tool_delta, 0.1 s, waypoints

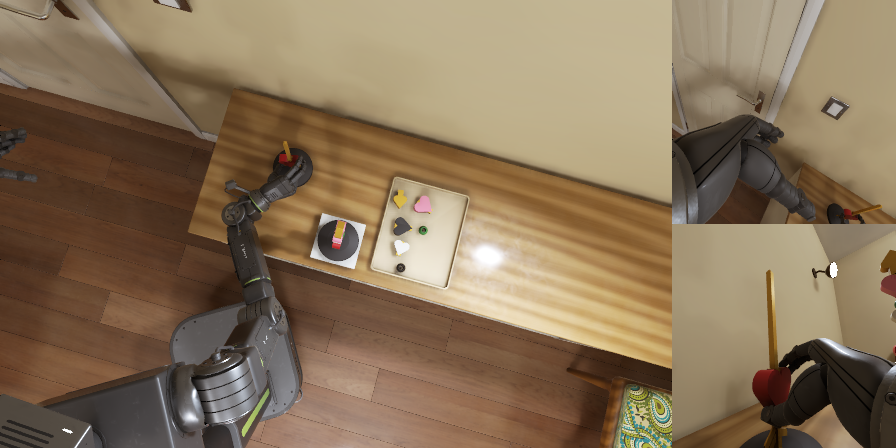R -106 1267 321, 40 37 84, 77 -63 -9, 52, tips 13 7 104, 20 72 105, 6 71 105, -9 36 47, -18 35 43. L -554 867 233, 81 53 24, 40 -20 -89, 81, tips 13 10 103, 18 -89 104, 3 -89 105, -11 -90 102, -24 -88 86. Base. Camera 1357, 1 99 12, 100 -1 0

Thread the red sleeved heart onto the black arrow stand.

R500501500500500500514t500493500i500507500m500507500r500499504l500499503 L500500500 B500500500
